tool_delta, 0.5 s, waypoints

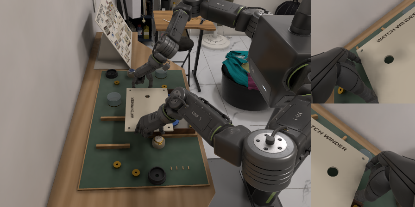R -36 635 805, 0 99 -13, -100 0 -4, 30, tips 7 11 104, 10 72 105, 5 36 57, -8 34 51, -18 34 46. L -4 636 562, -1 99 13, 100 0 6, 56, tips 12 7 104, 13 -85 105, 5 -37 62, -8 -34 55, -17 -33 50. Base. Camera 1539, 2 67 75, 100 -3 0

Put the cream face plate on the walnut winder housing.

R469423496501500499503t505496501i502498500m500500502r500500502l500499502 L538575505499501501498t511497500i504499500m500500500l500500500 B500500500
